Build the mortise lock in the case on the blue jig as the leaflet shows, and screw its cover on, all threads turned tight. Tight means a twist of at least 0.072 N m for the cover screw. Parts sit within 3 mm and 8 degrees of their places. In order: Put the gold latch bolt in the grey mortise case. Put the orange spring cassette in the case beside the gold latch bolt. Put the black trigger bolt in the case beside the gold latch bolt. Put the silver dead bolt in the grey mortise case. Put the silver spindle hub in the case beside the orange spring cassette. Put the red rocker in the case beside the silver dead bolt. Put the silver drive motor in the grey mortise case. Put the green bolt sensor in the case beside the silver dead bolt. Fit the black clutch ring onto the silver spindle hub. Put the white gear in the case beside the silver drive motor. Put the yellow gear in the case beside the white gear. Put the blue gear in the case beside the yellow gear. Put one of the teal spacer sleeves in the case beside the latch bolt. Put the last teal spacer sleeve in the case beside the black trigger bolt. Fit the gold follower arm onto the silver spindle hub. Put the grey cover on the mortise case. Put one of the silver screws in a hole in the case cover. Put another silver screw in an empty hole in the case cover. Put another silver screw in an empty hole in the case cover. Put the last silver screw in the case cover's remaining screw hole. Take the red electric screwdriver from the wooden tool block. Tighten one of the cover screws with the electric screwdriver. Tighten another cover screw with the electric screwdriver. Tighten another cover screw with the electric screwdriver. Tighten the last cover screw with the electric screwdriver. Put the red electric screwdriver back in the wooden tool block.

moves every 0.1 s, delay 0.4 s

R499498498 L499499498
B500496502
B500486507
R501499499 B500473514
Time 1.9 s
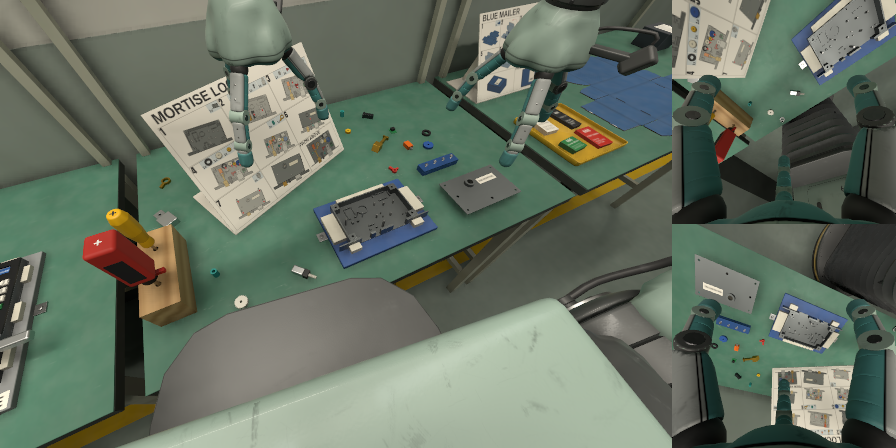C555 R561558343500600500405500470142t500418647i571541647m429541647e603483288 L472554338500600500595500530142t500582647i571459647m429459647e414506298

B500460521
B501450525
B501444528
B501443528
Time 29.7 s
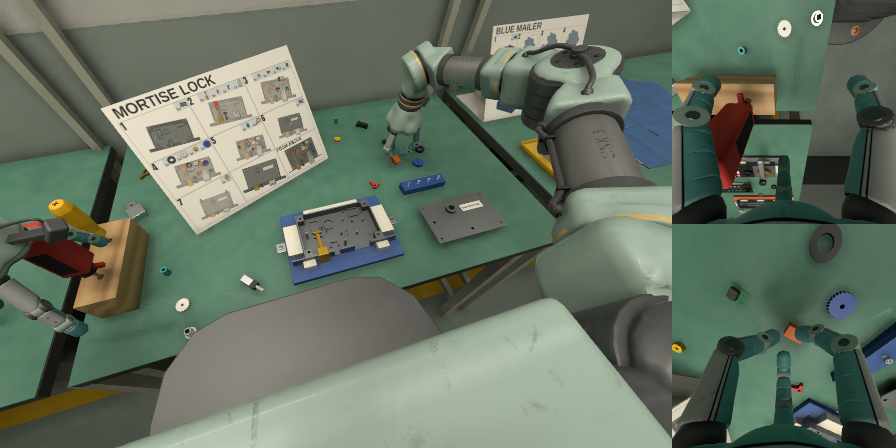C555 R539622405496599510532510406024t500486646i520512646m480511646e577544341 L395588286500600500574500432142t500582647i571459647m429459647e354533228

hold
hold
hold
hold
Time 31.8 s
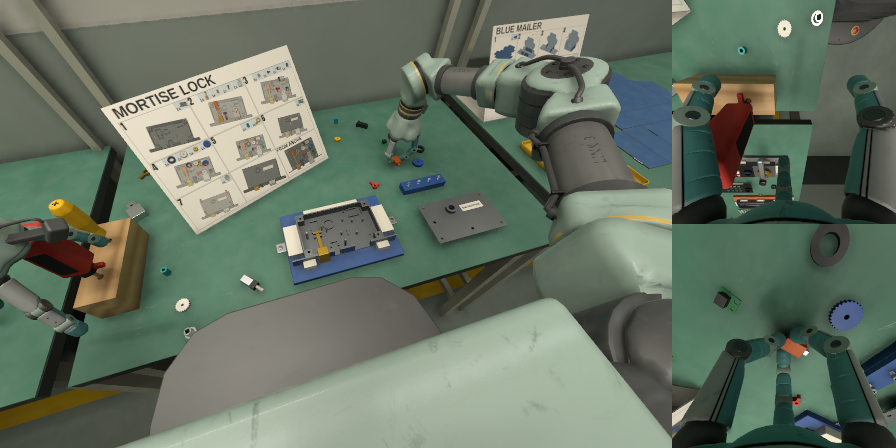C555 R540628405496599510534510407010t500494645i515508647m486508647e577548341 L395588286500600500574500432142t500582647i571459647m429459647e354533228

R469455463503502507500e524471489
R455466448504501509500e523477489
R445481437504501510500
R439491431504501510500
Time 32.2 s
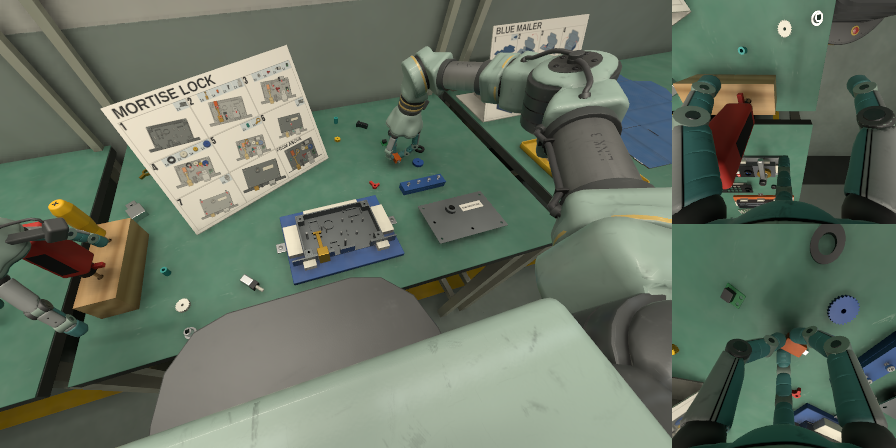C555 R539623404496599510534511406010t500494645i515508647m485508647e577546340 L395589286500600500574500432142t500582647i571459647m429459647e354533228

R437496429504502510500
R436497428504502511500
R436498428504502511500
R437498428504502511500
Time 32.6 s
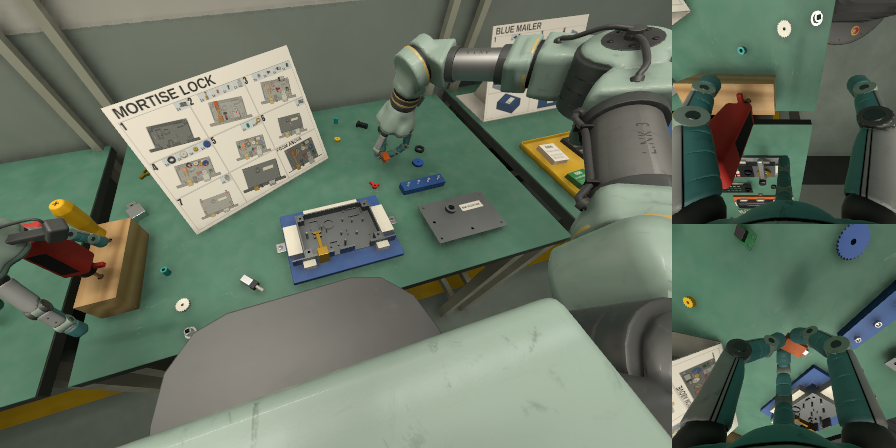C555 R526613390488598514531518407010t500494645i515508647m485508647e585538337 L395588286500600500574500432142t500582647i571459647m429459647e354532228

R437499428504501511500
R439501430504501510500
R445505437503501509500e459513515
R453510447e459514515
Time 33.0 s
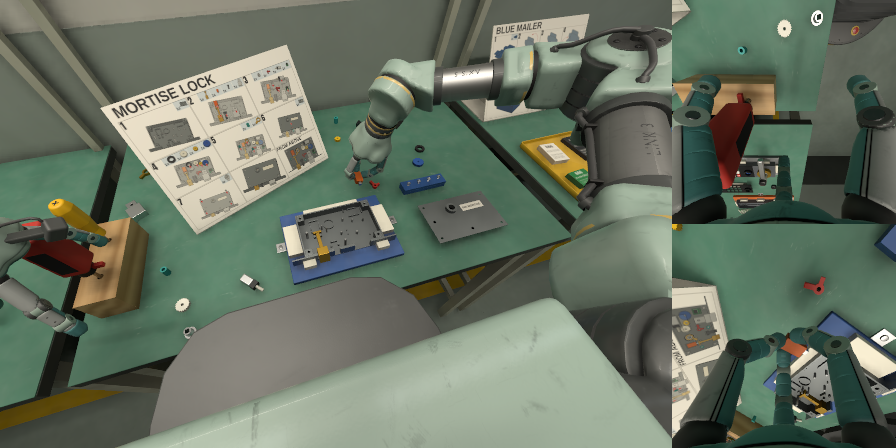C555 R507612370478596519527525407010t500494645i515508647m485508647e586538337 L395588286500600500574500432142t500582647i571459647m429459647e354532228

R469512463e467512510 Le500499502
R482512478
hold
R499504496500500501500
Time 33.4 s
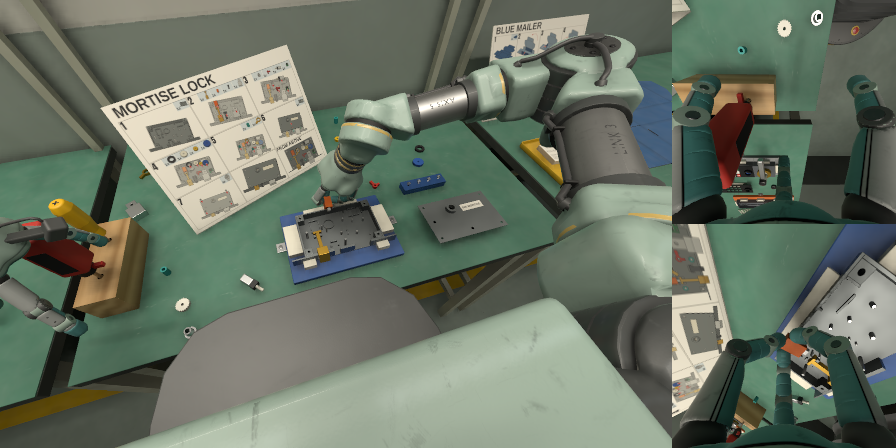C555 R488614348469592524523532408010t500494645i515508647m485508647e574542342 L395588286501600500574500432142t500582647i571459647m429459647e355533229

hold
hold
hold
hold
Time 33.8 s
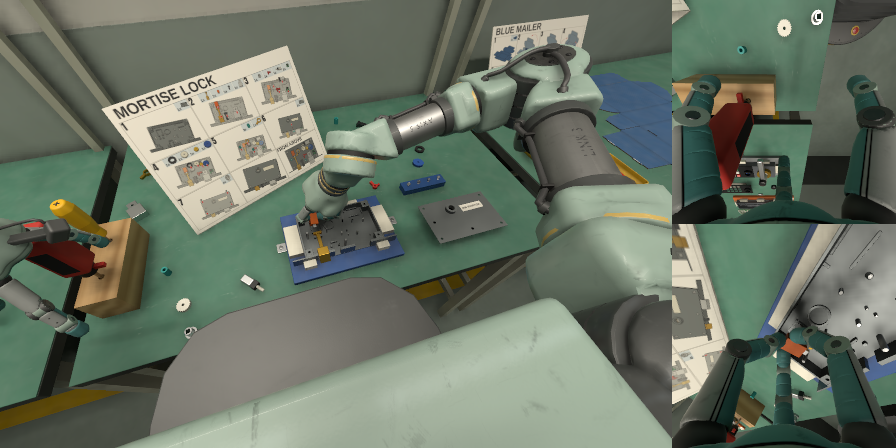C555 R483617343468592524523532408010t500494645i515508647m485508647e569545343 L395589286501600500574499432142t500582647i571459647m429459647e355533228

hold
R501499500
R502499500
hold
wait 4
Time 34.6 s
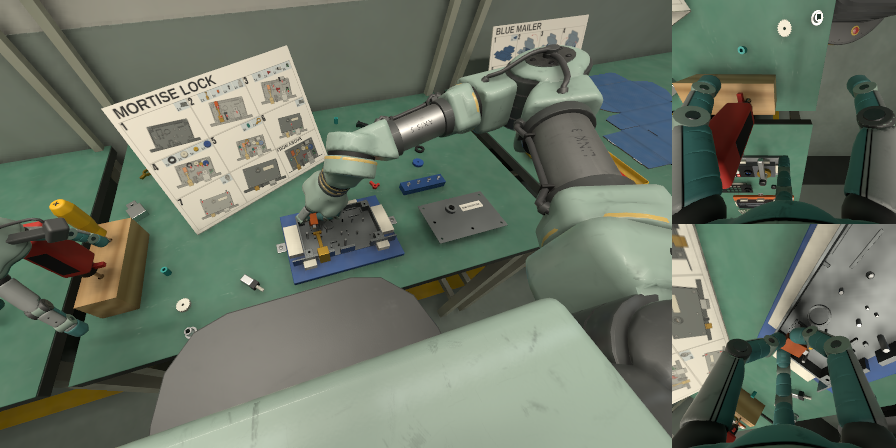C555 R483617343467591524523532408010t500494645i515508647m485508647e569545343 L395589286501600500574500432142t500582647i571459647m429459647e355533228

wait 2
R501500500498499499500
R501501502494498496500
R501503502492497496500
R500504502
R501506500
R501507499
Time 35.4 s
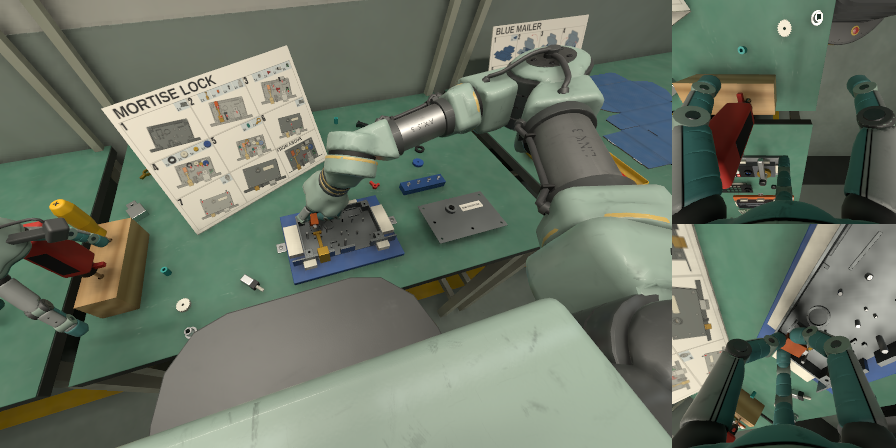C555 R483617343468592523523531408010t500494645i515508647m485508647e569545343 L395589286501600500574500432142t500582647i571459647m429459647e355533228

R501507499
R501506499
R501505498
R502504498
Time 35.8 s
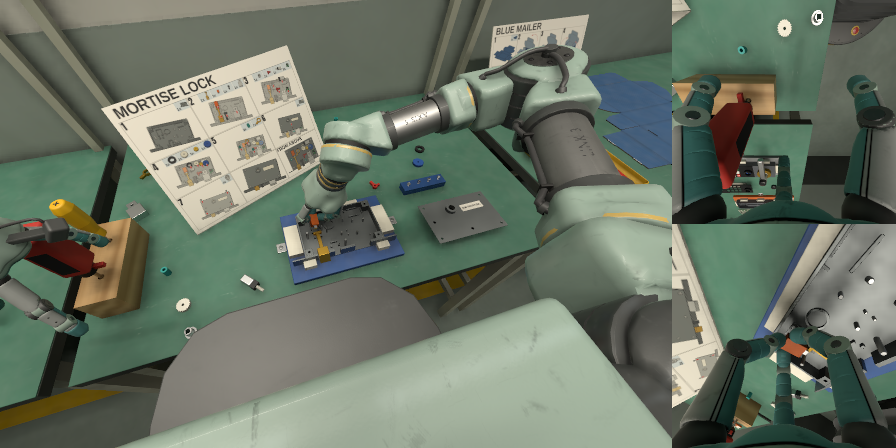C555 R483619344470594516526525407010t500494645i515508647m485508647e568545343 L395589286501600500574500432142t500582647i571459647m429459647e355533228

R502503498
R502502498
R502502499
R503501499
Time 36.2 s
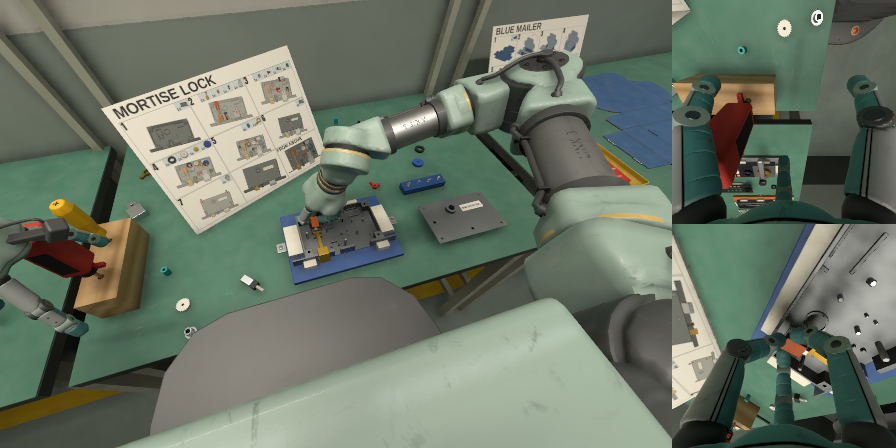C555 R483621343470594516526524407010t500494645i515508647m485508647e568547343 L395589286501600500574500432142t500582647i571459647m429459647e355533228

R503500499500500499500
R503499499501501497500t500500501i499499500m502500499
R502499499501501495500i498499500m503500499
R501500499502501492500i497499500m505500498
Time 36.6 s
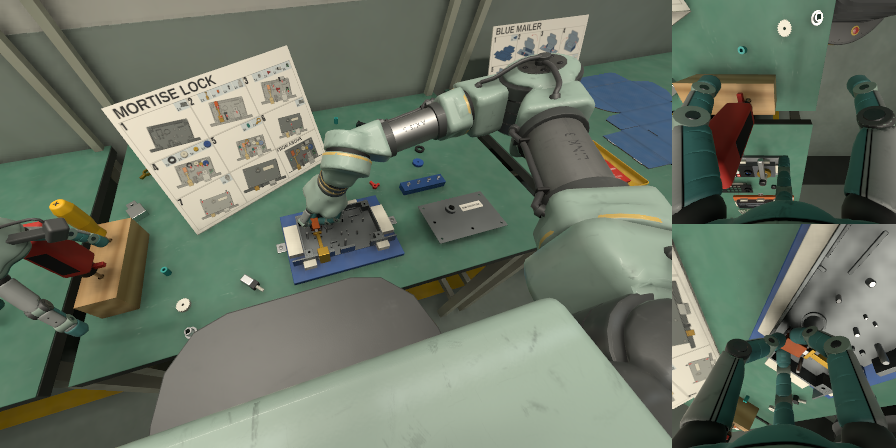C555 R484622343470594516526524407010t500494645i514508647m485508647e568548343 L395589286501600500574500432142t500582647i571459647m429459647e355533228

R500500499502501490500t500502499i495499499m507499498
R499500498502501488500t500503498i494498498m509499497
R499499498502501488500t500504496i492497496m511498496
R498499498502501489500
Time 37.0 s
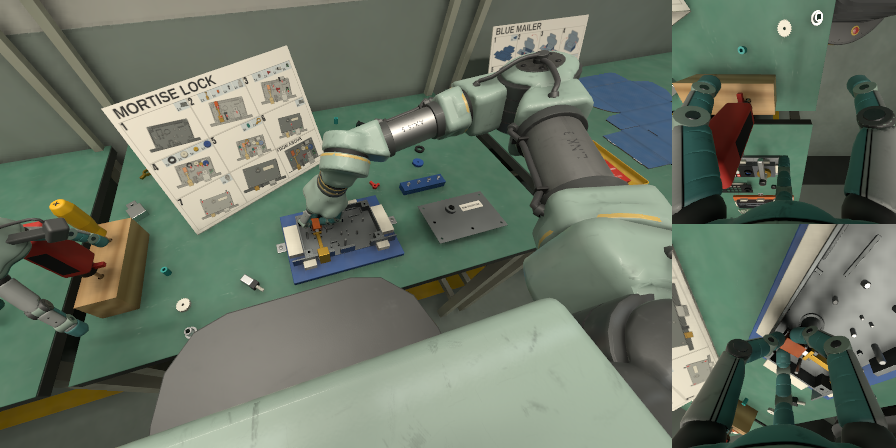C555 R484622343473595517526524407012t500493647i515508647m484508647e567547344 L395589286501600500574500432142t500582647i571459647m429459647e354533228

R499499499502501491500
R500499499t500501501i499499499m502499499
Ri498499499m504499499
Rt500502502i496499498m506499498
